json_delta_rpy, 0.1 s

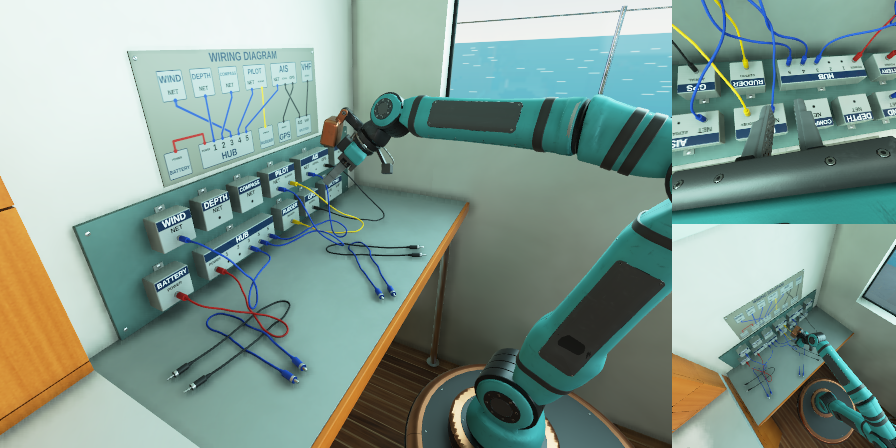R 573 -39 240, 68 20 -70, -28 96 0, 24. Camera 107 696 531, 47 -76 -44, -86 -51 -4

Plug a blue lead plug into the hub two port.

{"arm": {"position": {"x": -21.2, "y": -0.5, "z": -1.8}, "rotation": {"roll": 0.0, "pitch": 0.0, "yaw": 3.4}}}
